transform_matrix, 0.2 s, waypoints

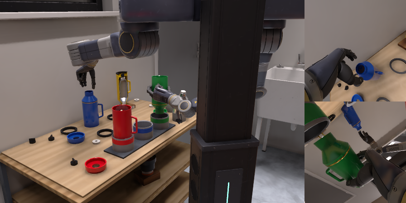R 569 52 235, 95 -13 29, 14 99 0, 79, tips 16 0 124, 24 94 126, 6 93 125, -10 42 56, -22 42 51. L 693 421 239, -1 -1 -100, -77 -64 2, 68, tips 15 -5 124, 24 -88 125, 7 -89 125, -10 -40 66, -22 -39 59. Base. Camera -784 312 615, 94 -15 -31, -16 -99 -1
right matrix: 0.285 0.139 0.948 0.569 -0.044 0.990 -0.132 0.052 -0.957 -0.004 0.289 0.235; gripper: 0.079; thumb: 0.016 0.000 0.124; index: 0.024 0.094 0.126; middle: 0.006 0.093 0.125; ring: -0.010 0.042 0.056; little: -0.022 0.042 0.051
left matrix: 0.638 -0.770 -0.012 0.693 -0.770 -0.638 -0.009 0.421 -0.001 0.015 -1.000 0.239; gripper: 0.068; thumb: 0.015 -0.005 0.124; index: 0.024 -0.088 0.125; middle: 0.007 -0.089 0.125; ring: -0.010 -0.040 0.066; little: -0.022 -0.039 0.059
base: 0.000 0.000 0.000

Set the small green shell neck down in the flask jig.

right matrix: 0.286 0.139 0.948 0.569 -0.045 0.990 -0.132 0.052 -0.957 -0.005 0.290 0.236; gripper: 0.064; thumb: 0.016 0.037 0.121; index: 0.023 0.076 0.126; middle: 0.006 0.076 0.124; ring: -0.011 0.042 0.056; little: -0.021 0.041 0.052
left matrix: 0.638 -0.770 -0.012 0.692 -0.770 -0.638 -0.009 0.421 -0.001 0.015 -1.000 0.240; middle: 0.007 -0.088 0.125; little: -0.021 -0.039 0.059
